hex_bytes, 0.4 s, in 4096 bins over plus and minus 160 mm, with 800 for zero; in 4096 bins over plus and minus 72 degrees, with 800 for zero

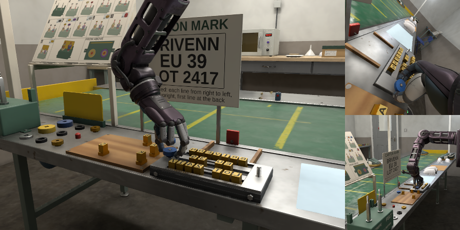R -8 211 544, 0 100 0, 79 0 -62, 33, tips 12 16 105, 20 62 106, 6 62 105, -8 34 55, -18 33 50. Base. Camera 242, 0 24 97, 100 1 0

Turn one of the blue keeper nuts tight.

7FF7F78057FB8012F796E800800800800800800800800800800800800800800800800800800
